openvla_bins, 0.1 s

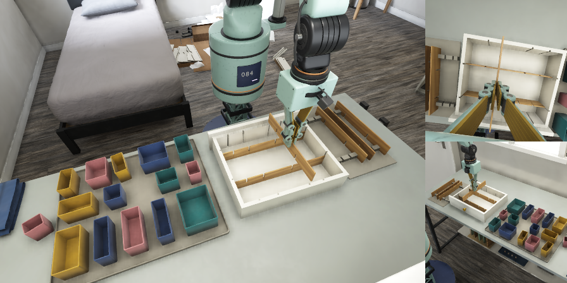R 249 -8 771, 5 66 75, -95 26 -17, 3. Camera 713, -5 -66 -75

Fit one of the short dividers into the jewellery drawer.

128 130 129 128 129 129 0
